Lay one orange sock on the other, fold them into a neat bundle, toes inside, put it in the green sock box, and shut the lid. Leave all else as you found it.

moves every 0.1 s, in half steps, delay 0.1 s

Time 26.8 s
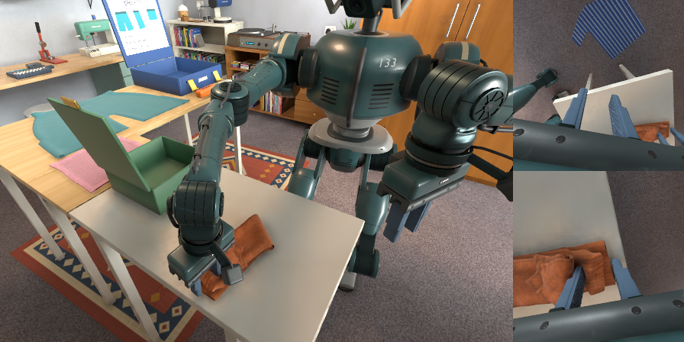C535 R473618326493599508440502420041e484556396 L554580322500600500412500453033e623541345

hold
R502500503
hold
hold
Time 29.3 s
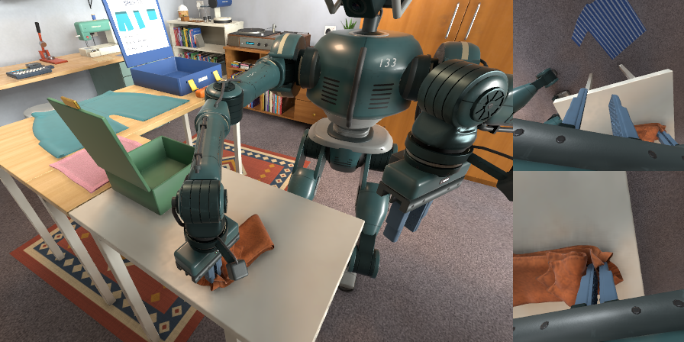C535 R475619330495599510440505420005e479556399 L554580322500600500412500453033e623541345

R506488508500500500490
R511468517498500501500
R517450525494500502500
R521446529494498502500
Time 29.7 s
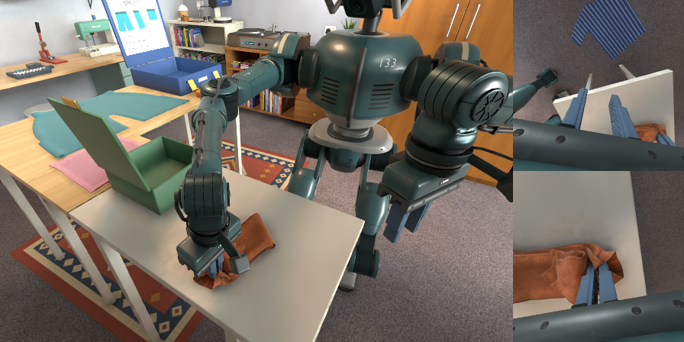C535 R477616331494599509440504420005e475554401 L554580321500600500412500453033e623541345

R515464519
R504488507500500500500
hold
hold
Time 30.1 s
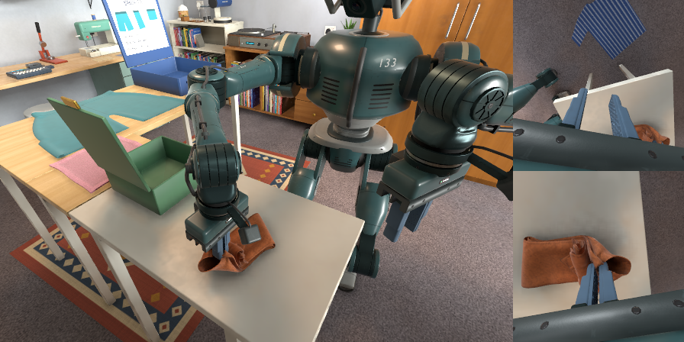C535 R479609335493600507441501420005e469550405 L554580322500600500412500453033e623541346

hold
hold
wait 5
R517482518496500498500
R531466537493500497500e463474534
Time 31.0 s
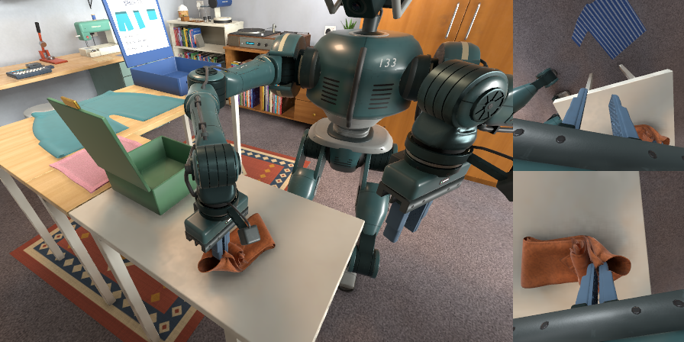C535 R480609336493600506440501420005e469550405 L554580322500600500412500453033e623541345

R539468548493500497500
R541484552497500495500
R541500552498500494500
R540512550496502493500
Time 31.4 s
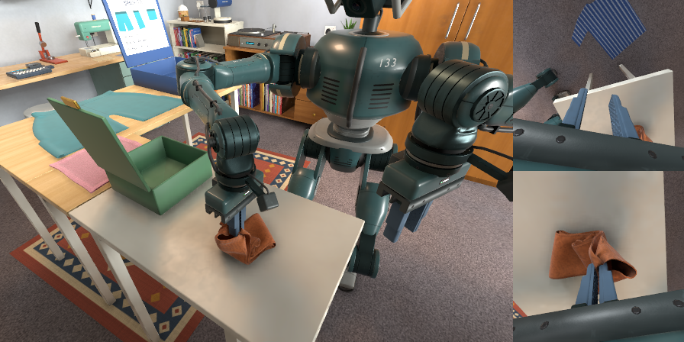C535 R487604345495600502440499420005e461546413 L554580322500600500412500453033e623541346

R538526547497500495500
R532532541498500497500
R526536533
R520532523501500497510
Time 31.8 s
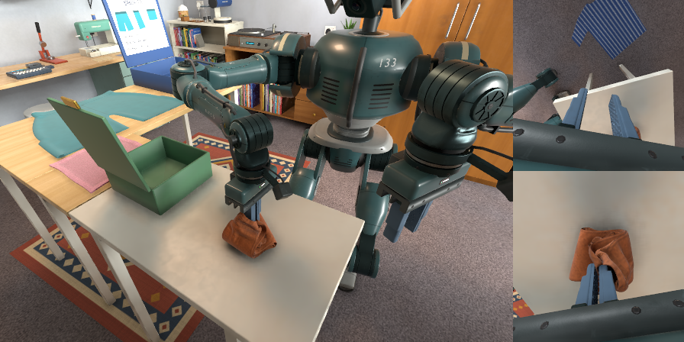C535 R496609356499600500440499420005e456549418 L554580322500600500412500453033e623541345

R514518514501500497507
R509502511499500498511
R510492515e498488504
R513490520500500500514
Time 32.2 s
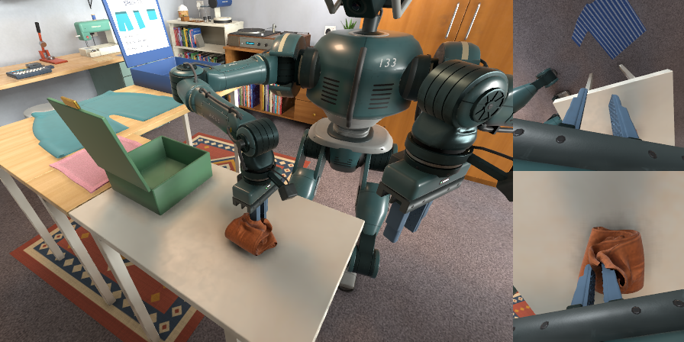C535 R499612359500600499440499420017e455551420 L554580322500600500412500453033e623541345

R524484532
R533476543500500500504
R532466541
R521462529502502499517
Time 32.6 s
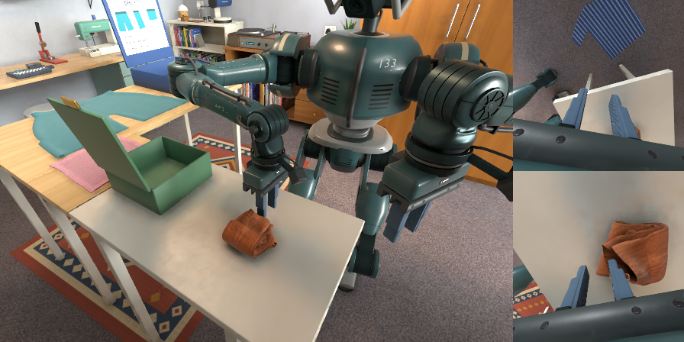C535 R504608367500600499440499420030e454549422 L554580322500600500412500453033e623541346

R503472505502516499500
R486488483500530500525
R473496463500536500500
R465498451500536500525
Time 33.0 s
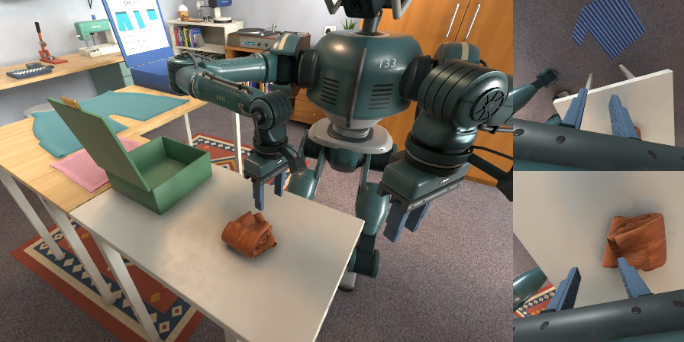C535 R504603366500600499429499430060e453546422 L554580322500600500412500453033e623541346

R456498440502538499500e514494481
R451500437500540500525
R466500455500554500500
R487500484500568500520
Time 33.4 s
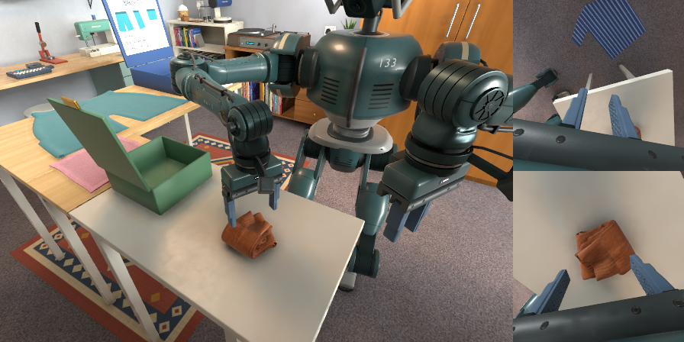C535 R496602355500600500414500450090e456546419 L554580322500600500412500453033e623541345

R499498498498576501500
R501500502498576501500
R500502500500578500500e502490499
R500500500500578500500
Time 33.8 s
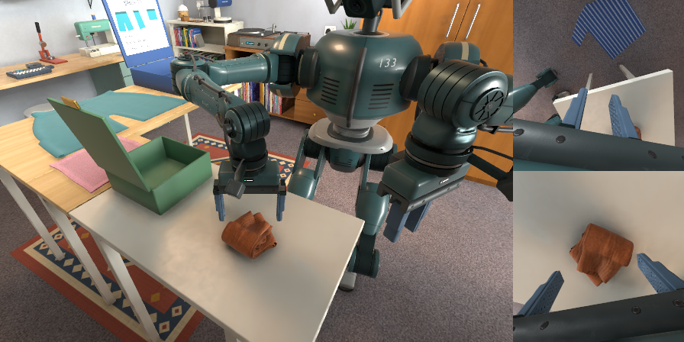C535 R494602353500600500400500508110e456546418 L554580322500600500412500453033e623541345

R500498500500578500500
R501500502500572500500
R500500500500544500500
R500500500500516500500
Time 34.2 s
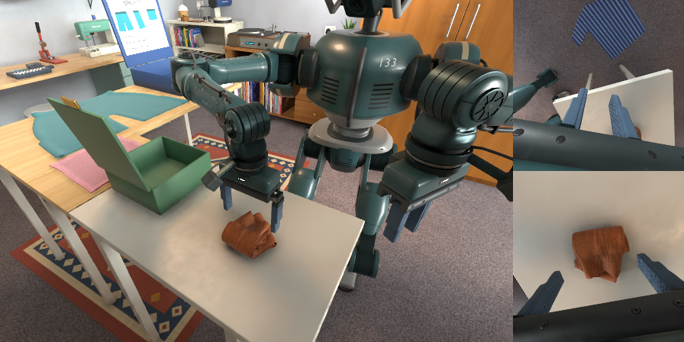C535 R494602353499600500416500554110e457545418 L554580322500600500412500453033e623541345

hold
hold
R491520501
R484542501
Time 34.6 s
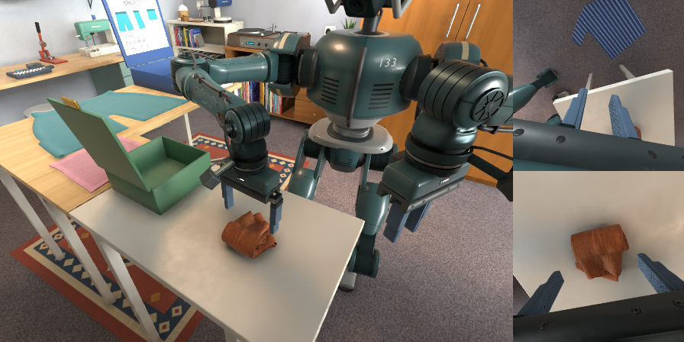C535 R494603353499600500420500560110e457545418 L554580322500600500412500453033e623541345

R483562499
R487570499499500498500
R494562502e500524500
R498544501
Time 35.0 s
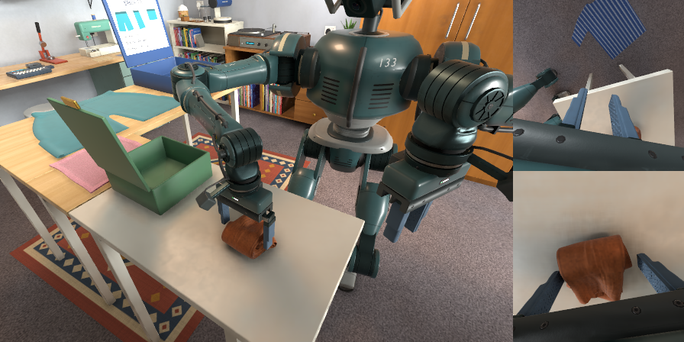C535 R491616353500600500420500560110e456551419 L554580322500600500412500453033e623541345

R500522500500498500500
R500508500
hold
R499504503501500502460
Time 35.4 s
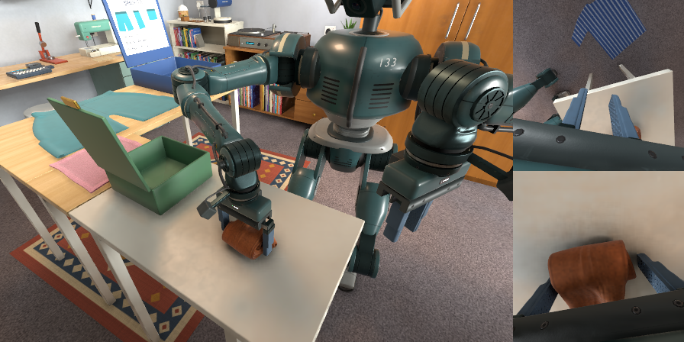C535 R491619353501600499419501559110e456553419 L554580322500600500412500453033e623541345

R499504503501500502460
R499504503501500502460
R498504501503500501460
R498504501503500501490
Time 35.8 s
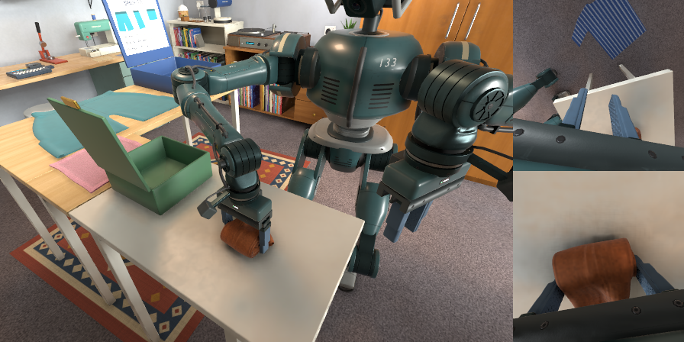C535 R491619353501600499419501559085e456553419 L554580322500600500412500453033e624541345

R499504503501500502490
R499504503501500502490
R498500501501500502490
R500500500501500502490
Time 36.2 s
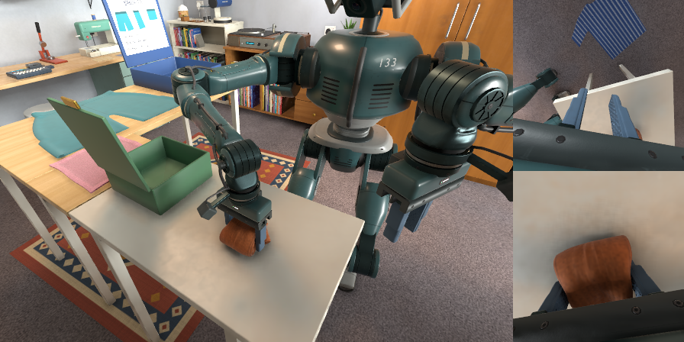C535 R491620353501600500419501559069e456553419 L554580322500600500412500453033e623541345

R500500500500500500490
R500502500500500500490
R498502501500500500490
R500500500500500500490
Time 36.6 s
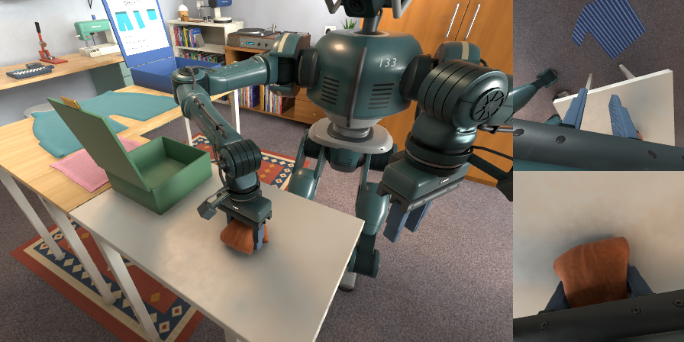C535 R491620353500600500419501559054e456553419 L554580322500600500412500453033e623541345

R500500500500500500490
R500502500501500502490
R500502500501500502490
R500500500500500500490
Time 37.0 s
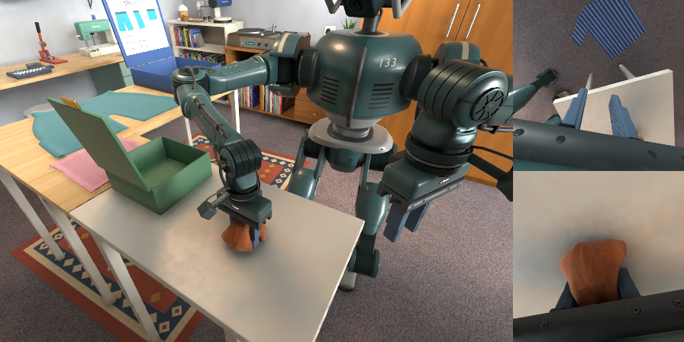C535 R491620353500600500419500559036e456553419 L554580322500600500412500453033e623541345

R498502501500500500490
R498502501500500500490
R500502500500500500490
hold
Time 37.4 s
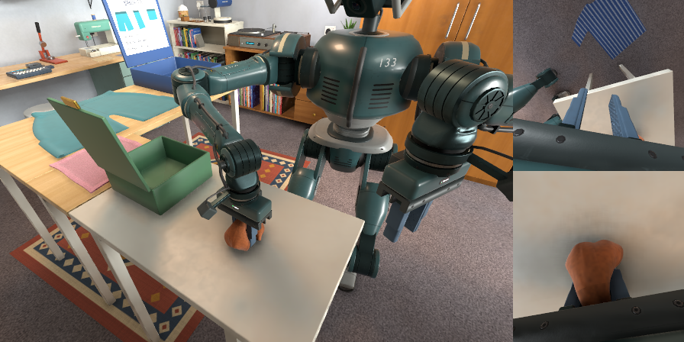C535 R491620353500600500419500559022e456553419 L554580322500600500412500453033e623541345

hold
R500500500
R500488500
R500474500500500500505
R500456500
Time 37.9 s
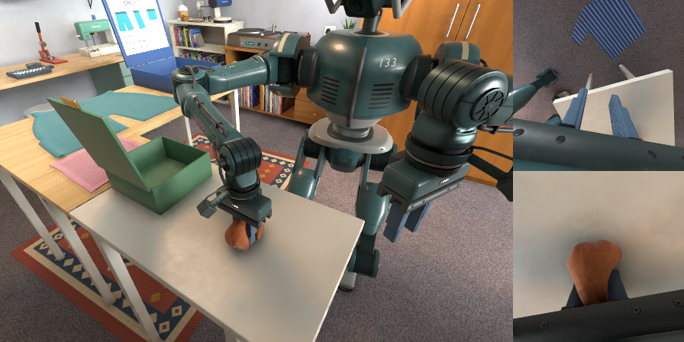C535 R491618354500600500419500559021e456553419 L554580322500600500412500453033e623541345

R502442499
R502440499
R500450500e501470502
R500470500e503478498
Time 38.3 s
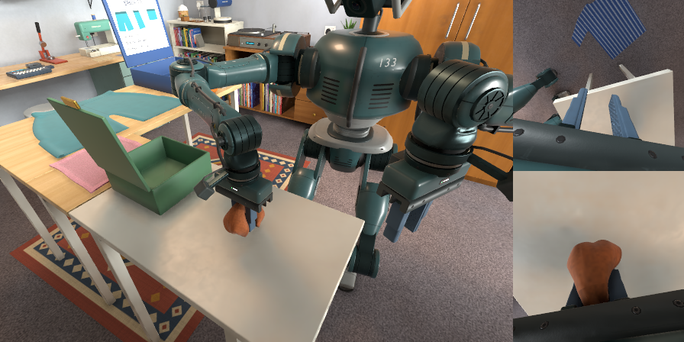C535 R491607353500600499419501559021e455548419 L554580322500600500412500453033e623541345

R500490500e502492499
Re500500500
hold
R497498502
R479484519
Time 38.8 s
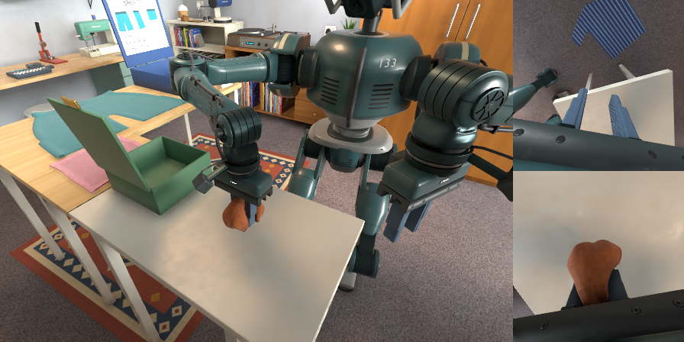C535 R491604353500600500419500559021e455545419 L554580322500600500412500453033e623541345

R459468536
R444458549502498499500
R438458555
R435460557
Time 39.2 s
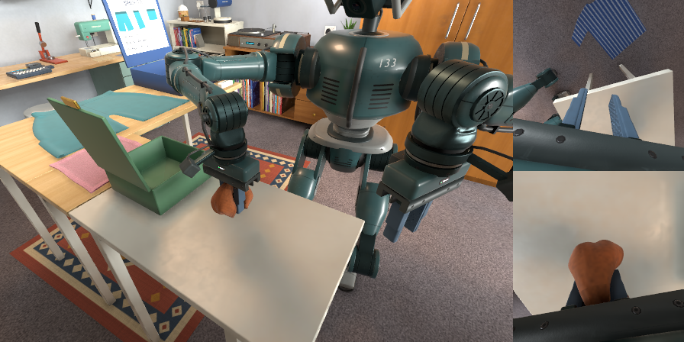C535 R483599360500600500419501559021e450544427 L554580322500600500412500453033e623541345

R431466560500498500500
R430470561
R430476561501498502500e477496575
R430480561501498502500e482498571
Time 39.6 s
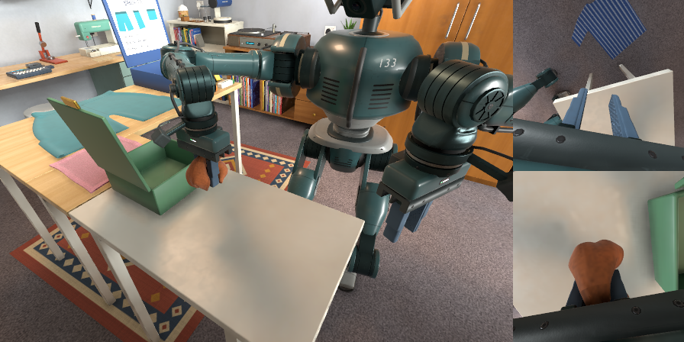C535 R469591373501600500418501558021e444543443 L554580322500600500412500453033e623541345

R429484563e486500574
R428492565502496499500
R428496565
R426500563501498502500
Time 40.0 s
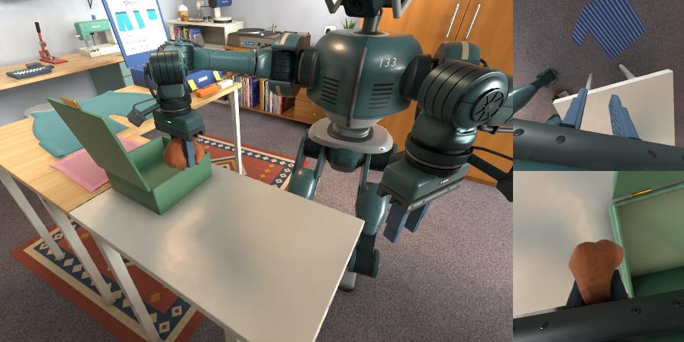C535 R454588386501600500417501556021e440543459 L554580322500600500412500453033e624541345

R428502565501498502500
R428502565
R430502561501498502500
R442504553
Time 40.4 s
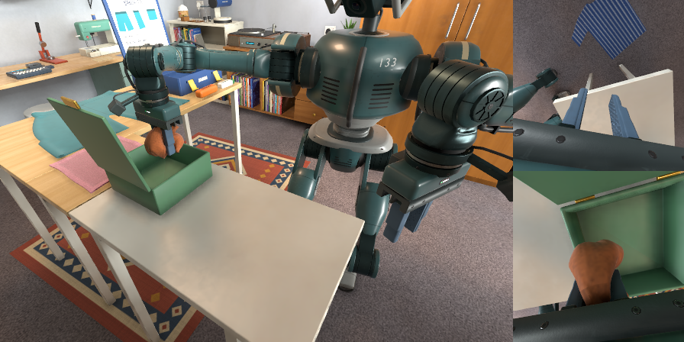C535 R438588400501600500416500555021e440547473 L554580322500600500412500453033e624541345

R455502541500498500500
R474500522500498500500
R490500507
hold
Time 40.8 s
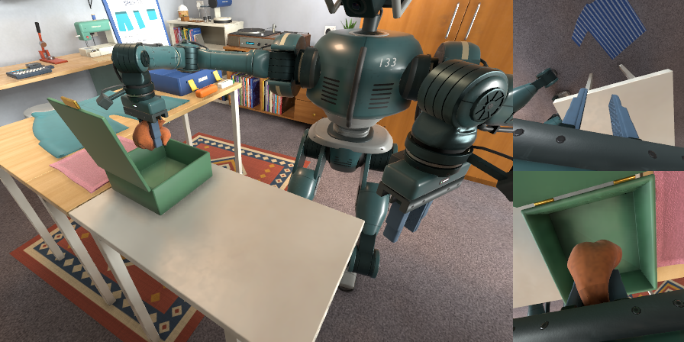C535 R428588409501600500416500554021e441548481 L554580322500600500412500453033e624541345

hold
hold
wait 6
R502524499
R502550499
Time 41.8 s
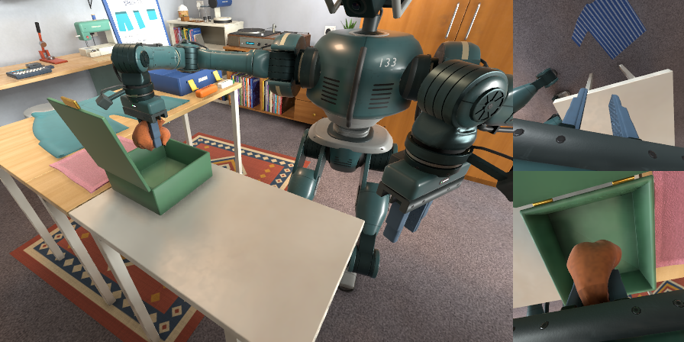C535 R428589408500600500415500553021e441548480 L554580322500600500412500453033e623541345

R500576500
R500586500498502501500
R500586500
R500578500
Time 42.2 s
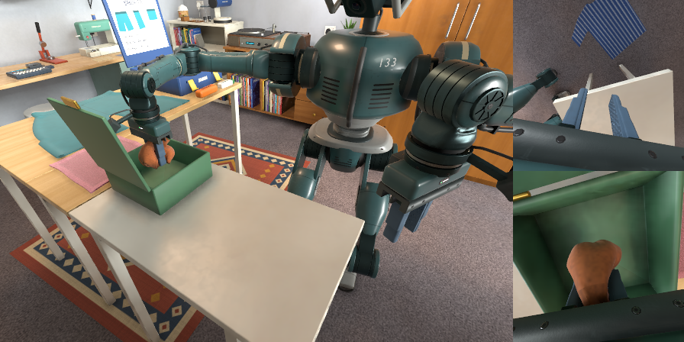C535 R429605408500600500416500554021e441551482 L554580322500600500412500453033e623541345

R500560500
R500540500500500500540
R500518500500500500540
R500504500500500500540
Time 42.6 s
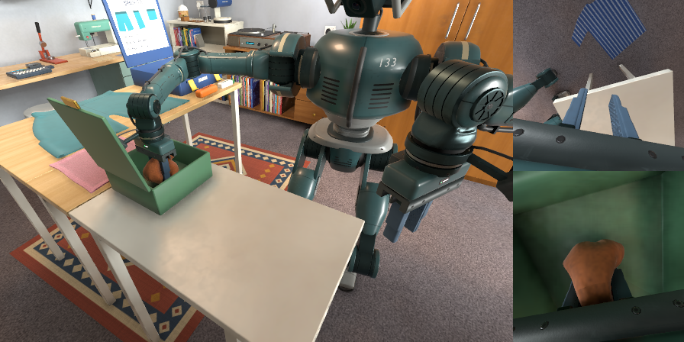C535 R429617408500600500416500554034e441553482 L554580322500600500412500453033e623541345

R500500500500500500540
R500500500500500500539
hold
hold
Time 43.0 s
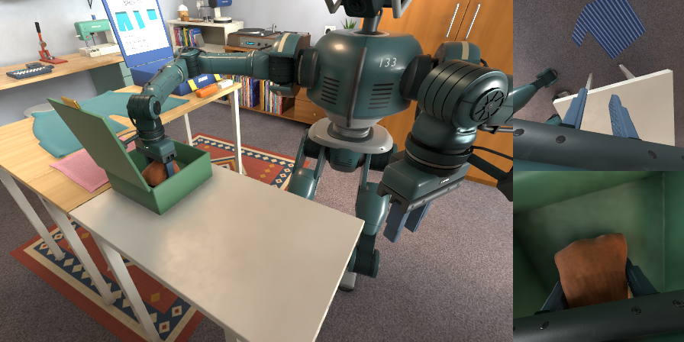C535 R429617408500600500416500554069e441553482 L554580322500600500412500453033e623541345

hold
hold
hold
R499494498
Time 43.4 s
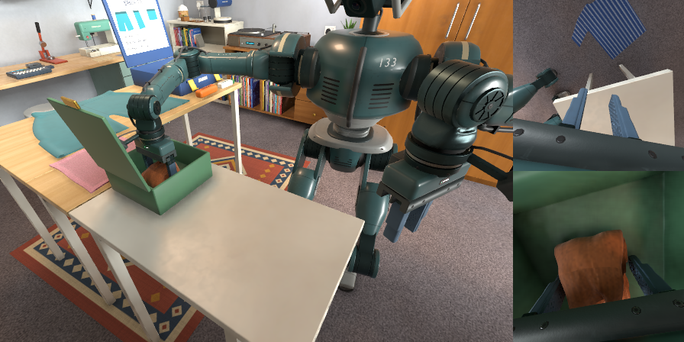C535 R429617408500600500416500554086e441553482 L554580322500600500412500453033e623541345

R494470492
R492446484500500500489
R488440479e497484481 Le500502500
R487448480500500500476
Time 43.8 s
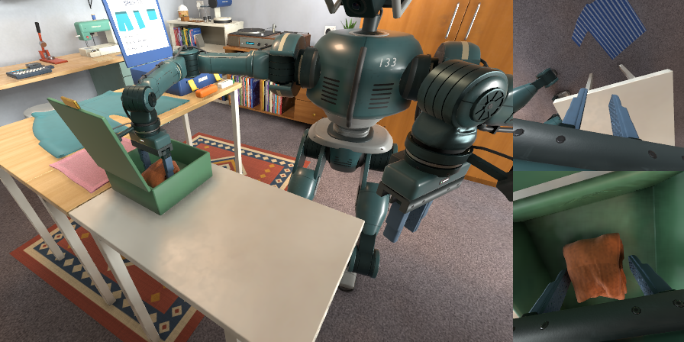C535 R427609406500600500416500554082e441552480 L554580322500600500412500453033e623541345

R487458480
R489472483500500500480
R492486488
R496500493500500500482
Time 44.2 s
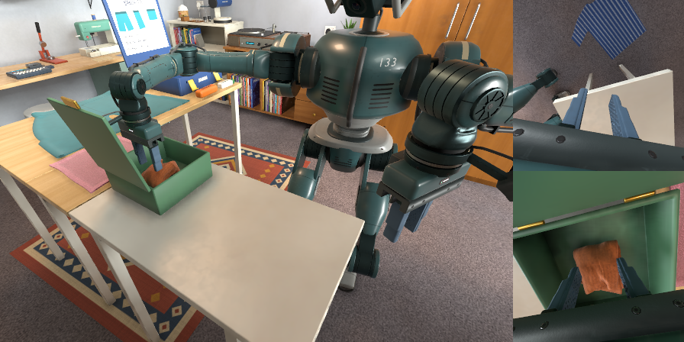C535 R425601402500600500416500554049e440549476 L554580322500600500412500453033e623541345

R500514500
R504524507500500500491
R512536518
R519542528
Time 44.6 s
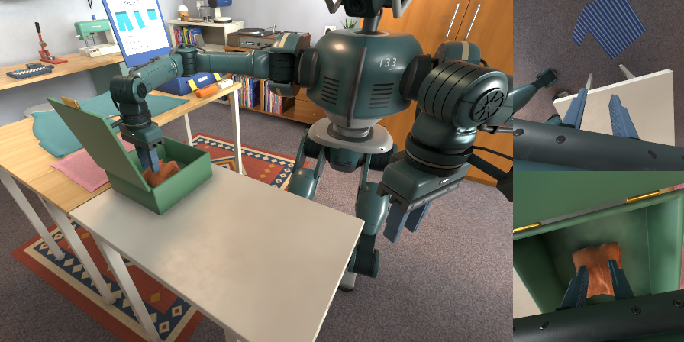C535 R425605403500600500416500554031e440550476 L554580322500600500412500453033e623541345

R519540533
R517530529
R512518518
hold
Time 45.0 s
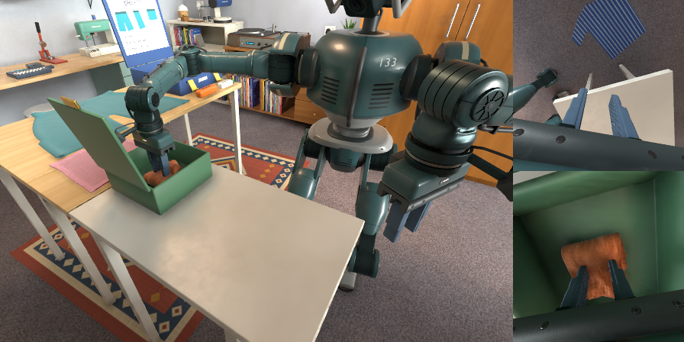C535 R429612409500600500416500554031e441552482 L554580322500600500412500453033e623541345

hold
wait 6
R500496500
R500466500502500499503
R500434500502500499510
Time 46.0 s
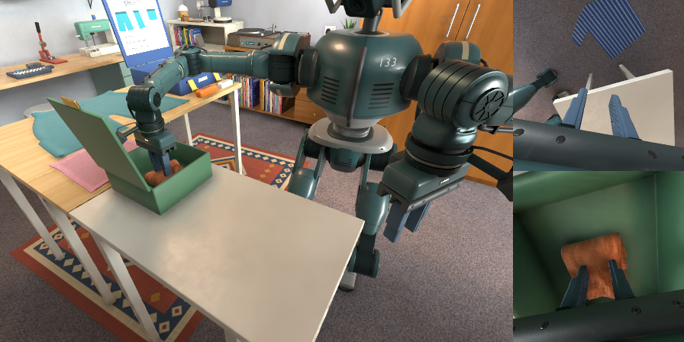C535 R429611409500600500416500554031e441552483 L554580322500600500412500453033e623541345

R500410500498498501500
R498400501498498504509
R498398501497500502500
R499400498497502502509
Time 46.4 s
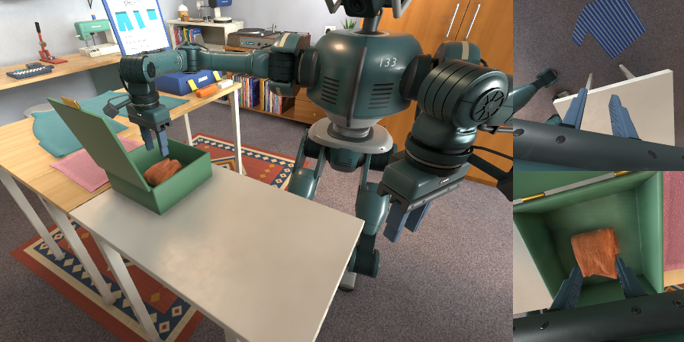C535 R429592409499600499416500554050e441550483 L554580322500600500412500453033e623541345

R496400493495500503500
R491400487493500504505e498474475
R485402477488500508500e498466472
R478406467482500512504e498472472
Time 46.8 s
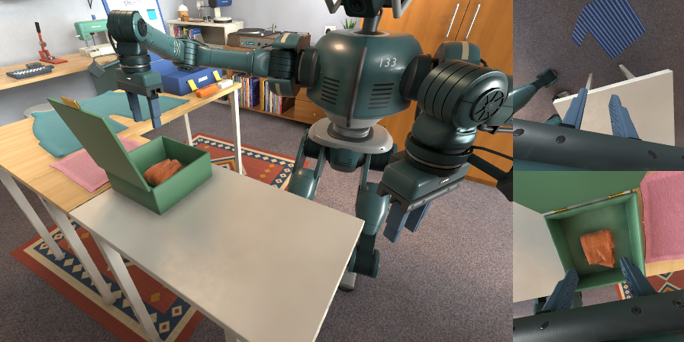C535 R428570407496600494416500554063e441546479 L554580322500600500412500453033e623541345

R471410457478500514500e500472471
R470414450475500517504e501472468
R468418447473500518500
R465426447473500518500
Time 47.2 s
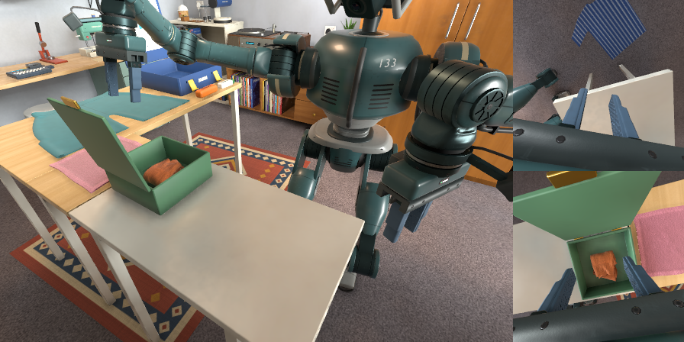C535 R422551398485596477416500554071e441539473 L554580322500600500412500453033e623541345

R460440440480500513500
R459452434487500509500
R455470429
R455486432
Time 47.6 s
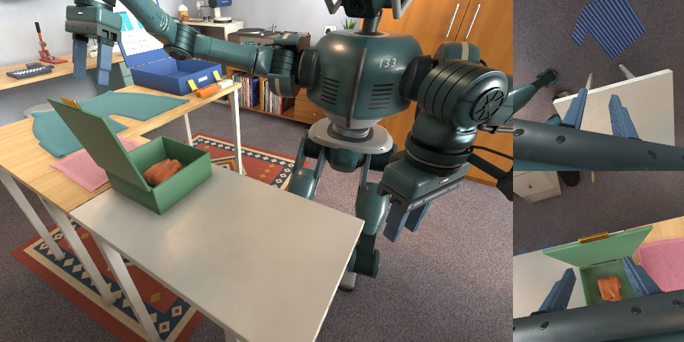C535 R414539386478591465416500554071e442534464 L554580322500600500412500453033e623541345

R461496442
R471502457
R485502477
hold
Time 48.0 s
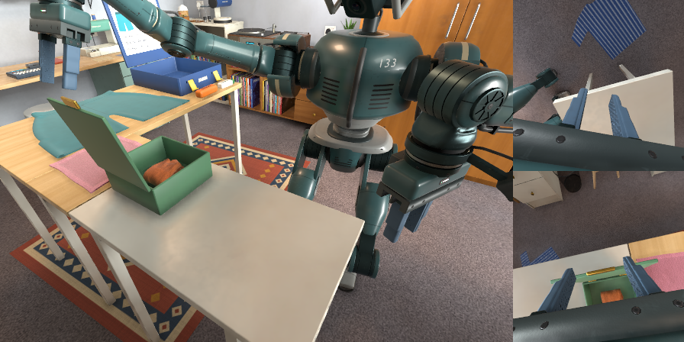C535 R406537373478591465416500554071e445529450 L554580322500600500412500453033e623541345

R500500500
hold
R500502500
R501510502
R502518503498500501495e492508517
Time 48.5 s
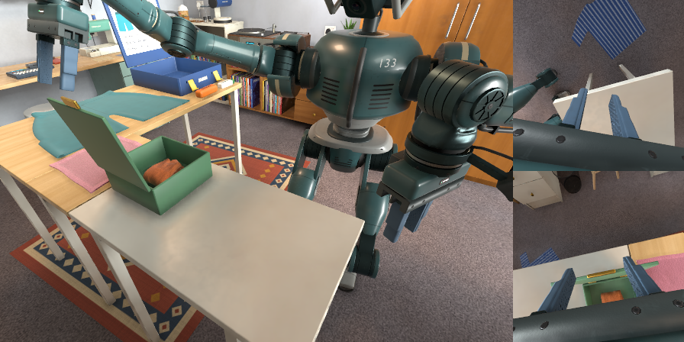C535 R406537373477591465416500554071e445529449 L554580322500600500412500453033e623541345

R502528506e489514524
R502534511e490518528
R503532508
R504524507
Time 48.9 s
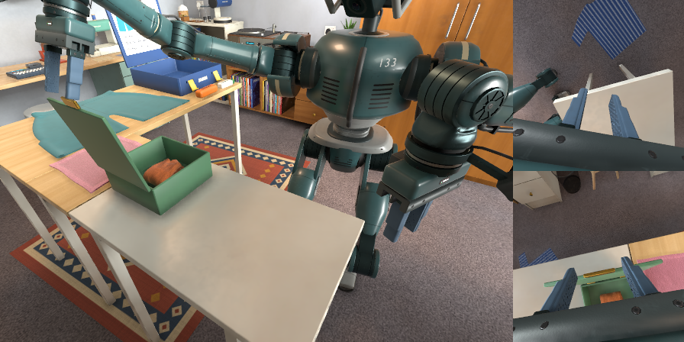C535 R406543374477590464416500554066e443532453 L554580322500600500412500453033e623541345

R502514503
R501504502500500500497
R500500500
R500500500500500500478
